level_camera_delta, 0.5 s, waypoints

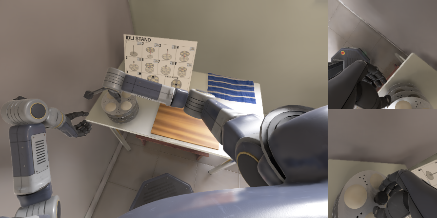R -234 556 420, 2 100 0, -54 1 84, 37, tips 15 21 124, 21 73 126, 4 72 126, -12 72 121, -28 74 109. L -338 529 282, 35 61 71, 33 -79 52, 27, tips 15 -26 125, 21 -68 125, 4 -67 125, -12 -68 122, -28 -70 109. Base. Camera 710, 0 85 53, 100 0 0

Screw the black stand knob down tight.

R504500502499393501500t500500500i500500500m500500500r500500500l500500500 L500500500500500500499t500500500i500501500m500501500r500501499l500500500 B500500500
